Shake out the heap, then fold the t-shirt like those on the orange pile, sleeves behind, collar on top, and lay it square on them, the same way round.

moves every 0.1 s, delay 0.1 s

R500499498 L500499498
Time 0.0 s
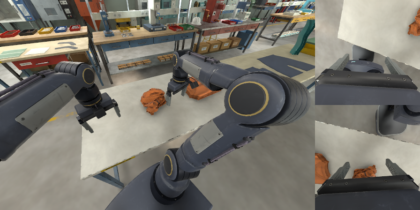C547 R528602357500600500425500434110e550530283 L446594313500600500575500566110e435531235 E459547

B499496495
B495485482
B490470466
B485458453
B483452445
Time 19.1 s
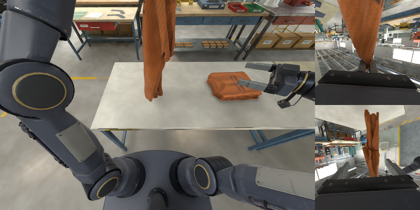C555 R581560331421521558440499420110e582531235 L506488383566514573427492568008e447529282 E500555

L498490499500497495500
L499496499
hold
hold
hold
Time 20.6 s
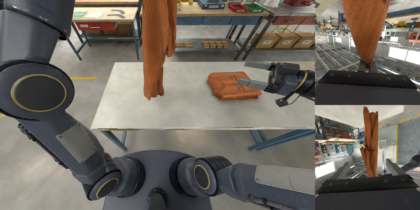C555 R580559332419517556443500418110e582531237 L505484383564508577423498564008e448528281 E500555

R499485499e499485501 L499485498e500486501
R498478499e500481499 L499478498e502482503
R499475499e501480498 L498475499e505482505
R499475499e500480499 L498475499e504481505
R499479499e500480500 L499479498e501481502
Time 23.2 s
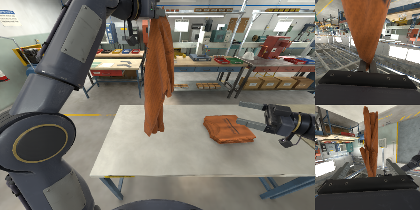C537 R580566326419517556443500418110e582538232 L506491378564508577423498564008e448535275 E500537

hold
hold
hold
hold
R494493503500499500500 L500499498500502500500
R488487507501497501494 L501499497500505500500
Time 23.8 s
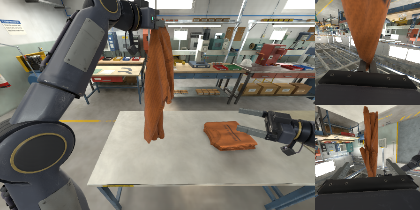C535 R580567326419517556443500418110e582538232 L506492377564508577423498564008e448536275 E500535

R482481511501496502500 L501499496500508500500
R478477514501495502491 L501499495500510500500
R476474515501495502500 L502499494500511500500
R475473516501494502496 L502499493500512500500
R476474516501494502500 L502499493500512499500
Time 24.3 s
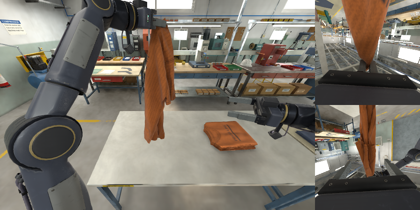C535 R571556333414514550450499414101e582538236 L507492376575509566434498575008e447538281 E500535

R476475516501495502496 L502499494500511499500
R476474516502495502500 L503498494500511500500
R476474515502495502496 L502499494500511500500
R476474516501494503500 L501502495500509500500
R478476514501495503500 L500501496
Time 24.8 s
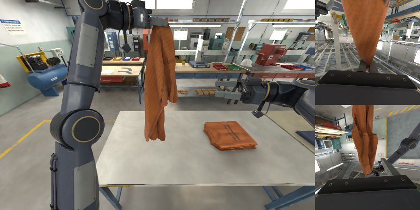C535 R556541343409510539460500408089e581536246 L509492373588509547453498588008e452546294 E500535

R486485507501497501500
R495494500
hold
hold
hold
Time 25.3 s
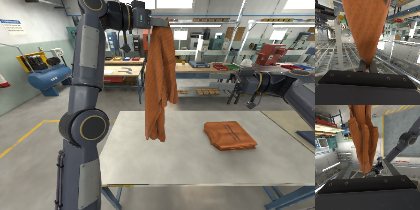C535 R552536346407508536464500407089e579536252 L509492372589508545455498589008e453548297 E500535

hold
hold
hold
hold
hold
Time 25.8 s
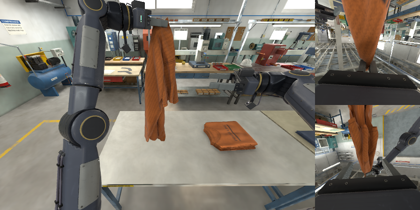C535 R552536346407508536464500407089e579536252 L509492372589509545454498589008e453548297 E500535

hold
hold
hold
hold
hold
hold
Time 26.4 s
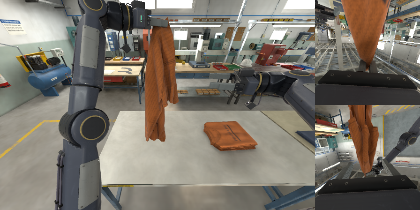C535 R552536346407508536464500407089e579536252 L509492372589509545454498589008e453548297 E500535

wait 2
R496494503500499501489
R492488507500498501484
R487484512500497501500
R484480515501496501483
R481478516501496501500
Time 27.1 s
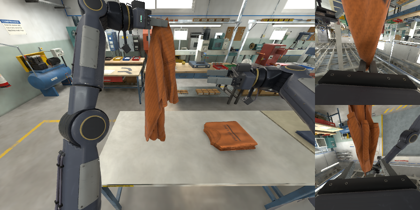C535 R550533349406507534466499406078e578536257 L509492372589509546454498589008e453548297 E500535

R479479515501496502495
R476481514501495502500
R475484512501495502496
R472487512501496502500
R470490510
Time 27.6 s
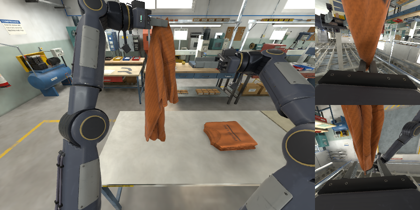C535 R537521359403504524476500403059e573538271 L509492372589508546454498589008e453548297 E500535

R469492508500499501500
R469494507
R467496507
R469496505e486499506
R474497502
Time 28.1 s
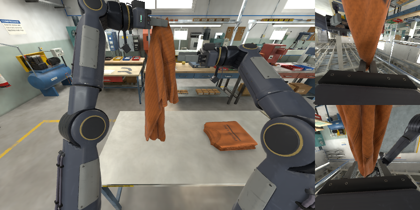C535 R520518364402503522478500402059e568538276 L509492372589508546454498589008e453548297 E500535

R481499500
R491499499
R498499499
hold
hold
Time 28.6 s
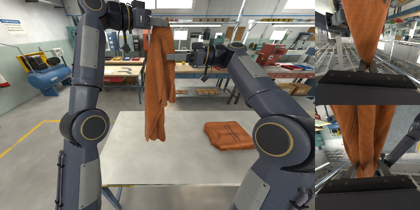C535 R512517365403503522478500402059e564538277 L509492372589509545455498589008e454548297 E500535

hold
hold
hold
hold
R500499498
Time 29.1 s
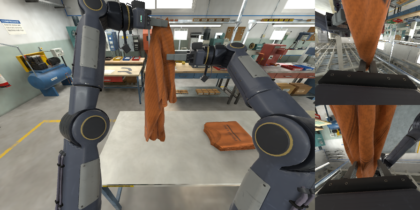C535 R512517365403503522478500403059e564538277 L509492372589509545455498589008e454548297 E500535

hold
R500500498
hold
hold
hold
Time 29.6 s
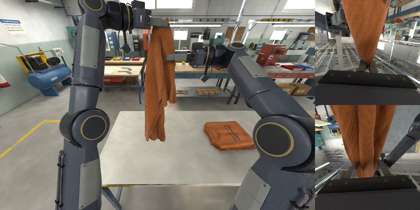C535 R512517365403503522478500403059e564538277 L509492372589509545455498589008e454548297 E500535

hold
hold
hold
hold
R500499498500500500484
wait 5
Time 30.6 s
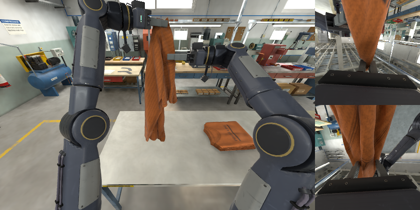C535 R512517365403503522478499403047e564538277 L509492372589509545455498589008e454548297 E500535

R499499499501500500486
hold
R500499498500500500497
R500499498500500500490
hold
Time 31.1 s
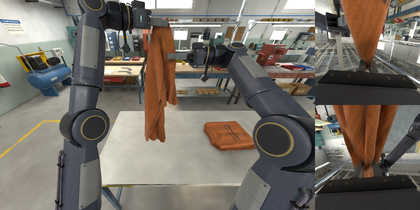C535 R512517365403503522478500403021e564538277 L509492372589509545455498589008e454548297 E500535

R499500499500500500510
hold
hold
R500499498
hold
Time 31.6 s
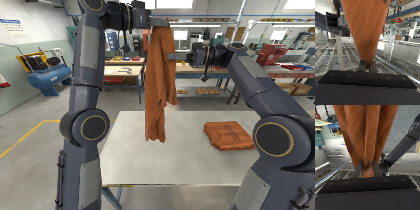C535 R512517365403503522478500403030e564538277 L509492372589509545455498589008e454548297 E500535

R500499498500500499490
R500499498500500499490
R499500498500500500490
hold
R499499498500500500490
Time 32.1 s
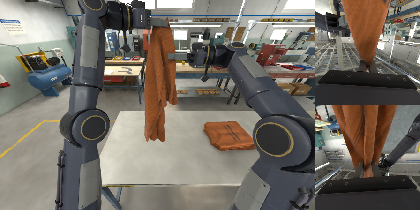C535 R512518365403503522478500403019e564538277 L509492372589509545455498589008e454548297 E500535

hold
R500499499
hold
hold
hold
R499499498500500500494
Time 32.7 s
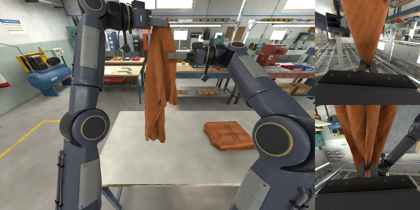C535 R512517365403503522478500403013e564538277 L509492372589509545455498589008e454548297 E500535

R499499498500500500494
hold
hold
hold
hold
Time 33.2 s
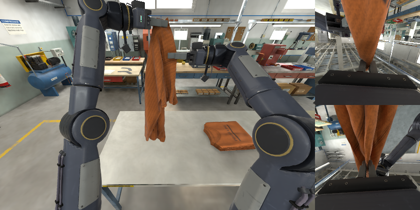C535 R512517365403503522478500403006e564538277 L509492372589509545455498589008e454548297 E500535

hold
hold
hold
hold
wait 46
R500498499504500499500 L499500496e489492488
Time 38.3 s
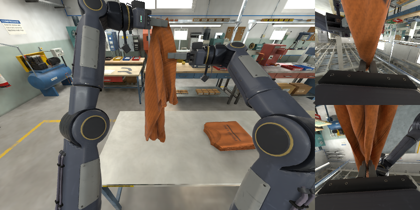C535 R512517365403503522478500403006e564538277 L509492372589509545455498589008e454548297 E500535

R501497499508501497500 L499501493e481485477
R501496499511502495500 L498501489501500500500e480485475
R501494500514502494500 L498503488
R502493501516502493500 L498503489501499501500
R502494501516502493500 L499503489
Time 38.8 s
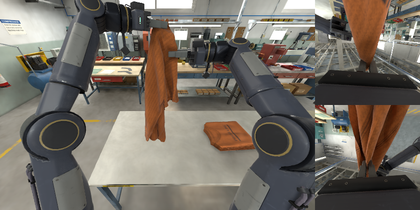C535 R513515366404507526476520405006e564538277 L509493369589508546454497589008e445541286 E500535

R502494501516503494500 L499503488
R502493500516503494500 L499502488501500500500
R502493500515502493500 L498502489501499501500
R502493501515502493500 L498503489
R502494501516503494500 L499503489
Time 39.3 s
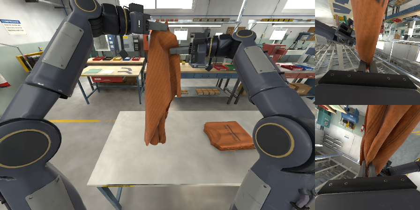C535 R514512367406511532477550417006e564538277 L508495364588509547453496588008e439538277 E500535

R502493500516503494500 L499503488501500501500
R502493500516502493500 L499502488
R502493501516502493500 L498503489501499500500
R501493502515502494500 L498503489501499500500
R502493501515503494500 L499502488501500501500
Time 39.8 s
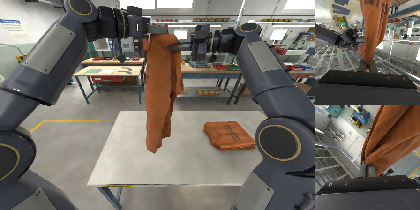C535 R516509369409511540482575437006e564537275 L508497358587508549452494587008e435536270 E500535

R502493501516503493500 L499502488
R503493501516503493500 L499502488501500501500
R503492501516502494500 L498503489
R503492501515503494500e497499498 L498503489
R502494501512503495500e496499498 L499502490500499501500
